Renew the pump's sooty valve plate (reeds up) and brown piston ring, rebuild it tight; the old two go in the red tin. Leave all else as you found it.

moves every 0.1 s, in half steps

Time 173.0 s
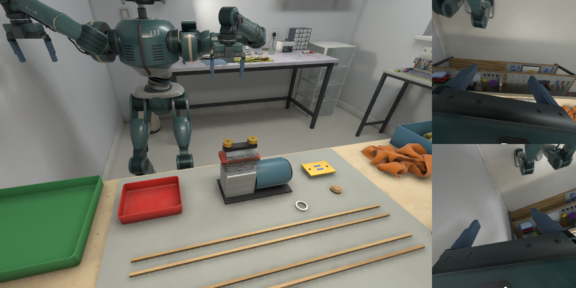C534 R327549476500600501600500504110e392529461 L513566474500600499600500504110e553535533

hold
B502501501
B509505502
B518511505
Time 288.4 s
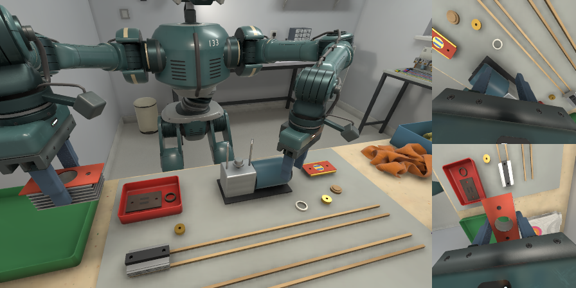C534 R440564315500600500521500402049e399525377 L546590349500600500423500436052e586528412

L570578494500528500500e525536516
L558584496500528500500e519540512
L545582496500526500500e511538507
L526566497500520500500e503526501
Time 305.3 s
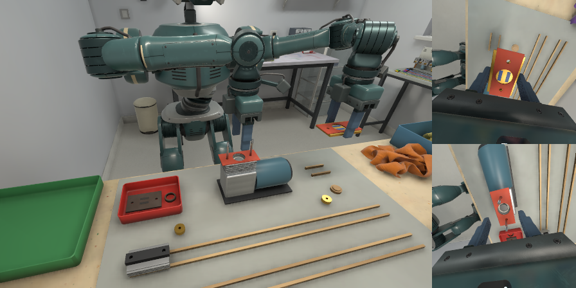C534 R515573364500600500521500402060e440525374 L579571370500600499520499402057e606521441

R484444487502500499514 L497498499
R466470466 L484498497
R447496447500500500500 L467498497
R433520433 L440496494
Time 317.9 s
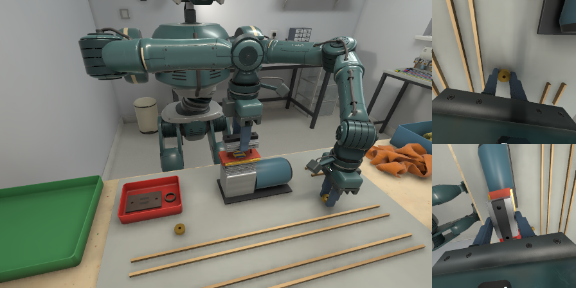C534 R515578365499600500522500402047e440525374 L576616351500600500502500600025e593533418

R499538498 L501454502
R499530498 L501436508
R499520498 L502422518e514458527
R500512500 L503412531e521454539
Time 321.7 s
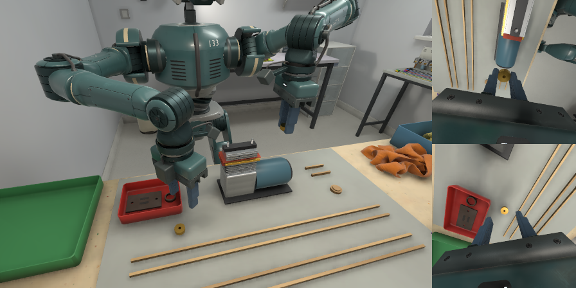C534 R480596333500600500579500439050e415536371 L540568368500600499484501599025e590505427

R474586475500468500500 L397492493500486500500
R485568488498476501500 L423494494501488502500
R494544496497480499500 L450496497
R500520500499460498500 L477498500
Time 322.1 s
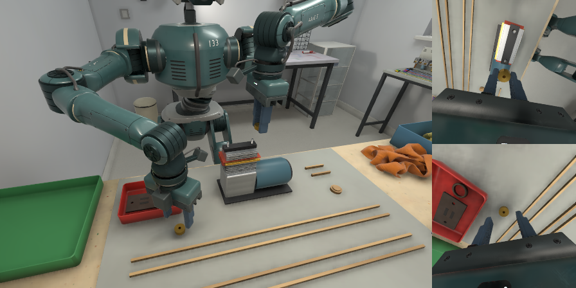C534 R477608331500600500590500456050e414543371 L525567367500600500477500597025e580502419

R500508500500434500500 L493498498500498500500
R502500499498420501500
R502498499497418499500
R500498500499418498500
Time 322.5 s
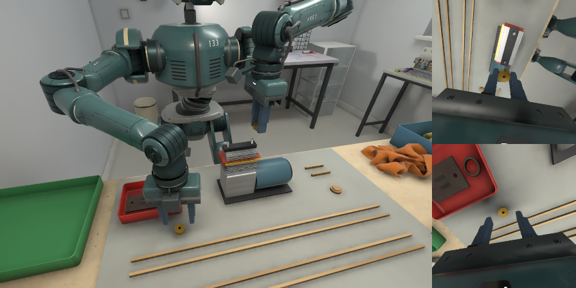C534 R477608331500600500599500511050e414544371 L525567367500600500476500597025e579502419

R498500501500422500500
R500500500500450500500
hold
hold
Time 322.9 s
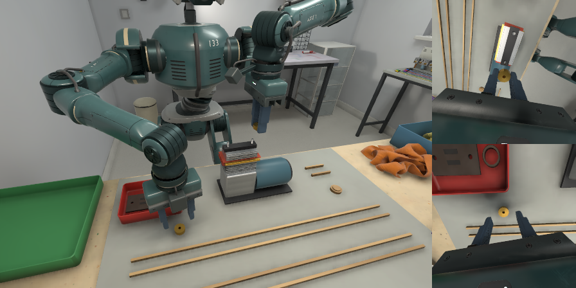C534 R477608331500600500592500540050e414544372 L525567367500600500476500597025e579502419

hold
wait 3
R498516501 L491510499e492496496
R498530501 L483520495
R498540501 L483524495
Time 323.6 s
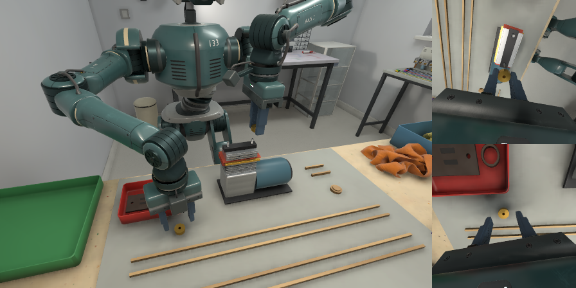C534 R477611331500600500592500539050e414546372 L523569367500600500476500597025e578502418

R498538501 L490524497
R500528500 L496520499
R498518501500500500463 L498516501
R500510500 L500512500
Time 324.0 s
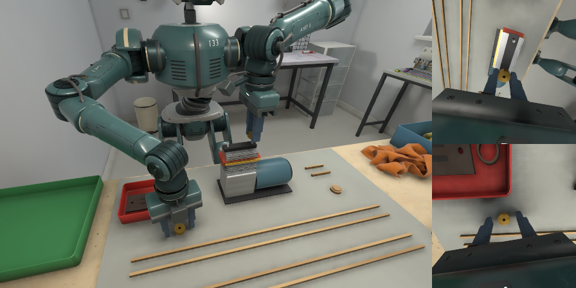C534 R477617331500600500592500539050e414549372 L522573366500600500476500597025e577503416

L502508499
hold
L500500500
hold
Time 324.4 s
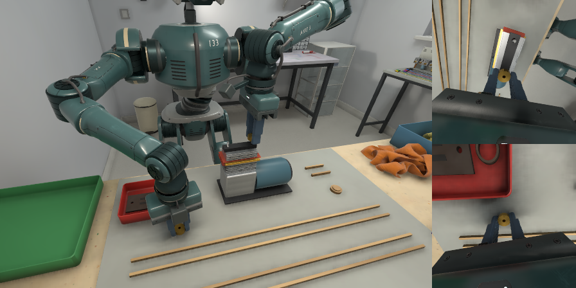C534 R477618331500600501592500539023e414549372 L522574366500600500476500597025e577504416

hold
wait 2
R500494500 L500502500
R500486500 L500506500
R500468500 L500508500
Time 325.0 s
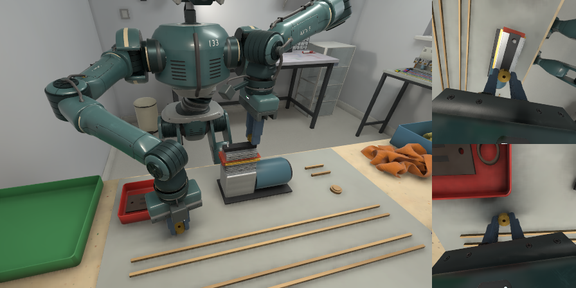C534 R477617331500600500592500539023e414548372 L522575366500600500476500597025e577504415

R498450501 L500506500500508500500
R489430506 L500504500500546500500
R481416513e469452503 L500502500500588500500e509516495
R468408522 L500504500500610500500
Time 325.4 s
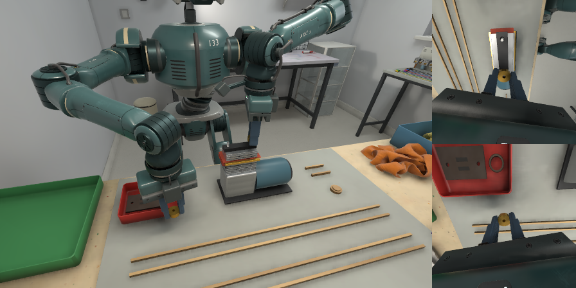C534 R474601333500600500592500539023e410541372 L522575366500600500518500598025e578506415

R457406528500498500500 L500504500500616500500
R450408531 L500504500502616499500e507520495
R445410535 L500504500502614499500
R443414536 L501504502500614500500
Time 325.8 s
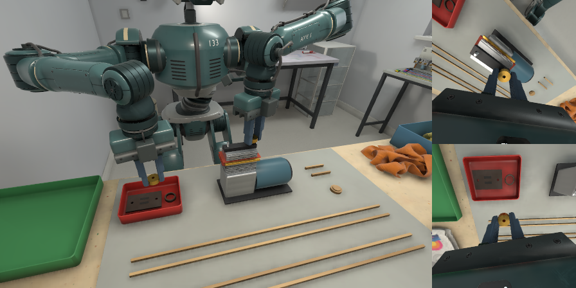C534 R463581340500600499592500540023e398532376 L522575366500600500585500552025e580510414

R447422534 L501504502502616499500
R459442528 L501504502501616497500e504518494
R473464519 L501504502502614499500
R486484507 L501504502502614499500
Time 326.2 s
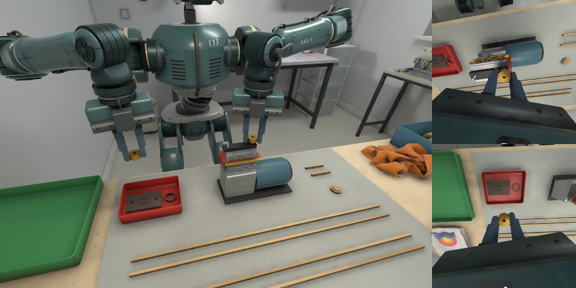C534 R456571344500600500592500540023e389527380 L522575366499600499598500482025e581515413

L501504502501616497500e503516497
L501504502501616497500
R500500500 L501504502501614497500
L503504501501614497500e501512496
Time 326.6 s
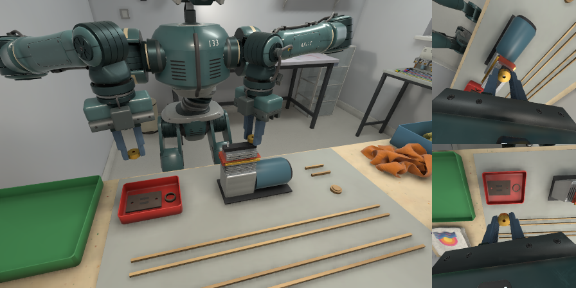C534 R455570345500600500592500540023e389527380 L521575366499600499544500410025e582519412

L503504501501616497500
L503504501501616497500
L503504501502614499500e501514496
L503504501502614499500
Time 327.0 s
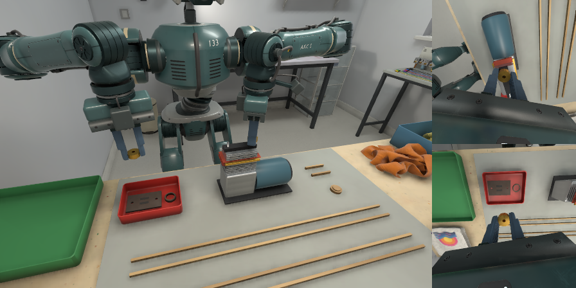C534 R455570345500600500592500540023e389527381 L521575366499600499472499404025e583522411

L503504501501616497500
L503504501501616497500e501512497
L503504501502614499500
L503504501502614499500
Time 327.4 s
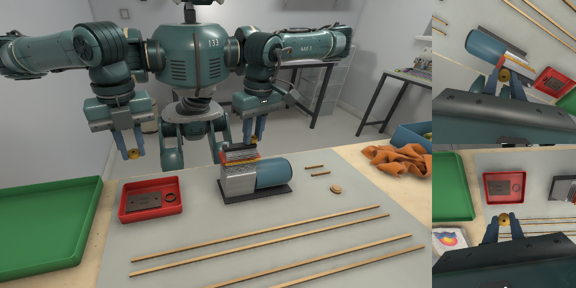C534 R455570345500600500592500540023e389527381 L521575366499600499406499465025e583524411

L502504499501614497500e496508495
L500504500501616497500
L500504500501608497500
L500504500502568499500
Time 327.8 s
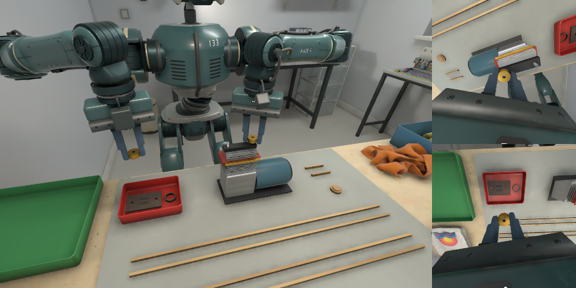C534 R455570345500600500592500540023e389527381 L522575366499600499406500535025e583527410

L500504500502526499500
hold
hold
L500504500499456498510e498490501
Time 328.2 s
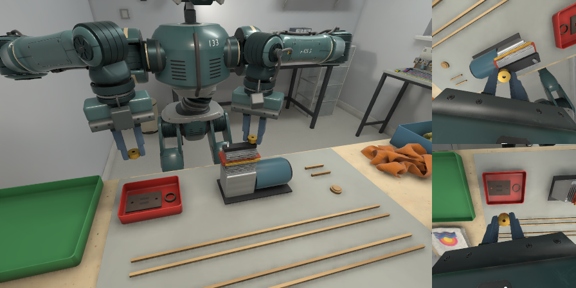C534 R455570345500600500592500540023e389527381 L522575366499600500411500546025e583527410

L500504500499412498506
R500500500 L500502500500392500500
L500500500500390500500e499488503
L500498500500390500500
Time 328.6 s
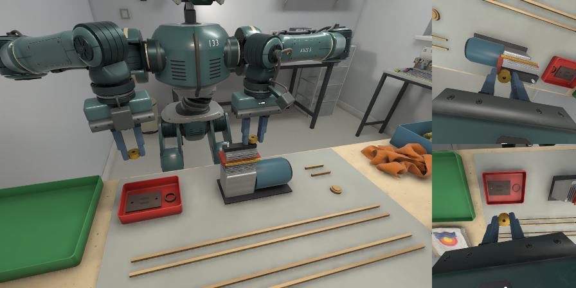C534 R455571345500600500592500540023e389527381 L522576366500600500405500468031e583525410

L500498500500392500500
L500500500498392501500e499486503
L500500500498392501500
L500500500500392500500
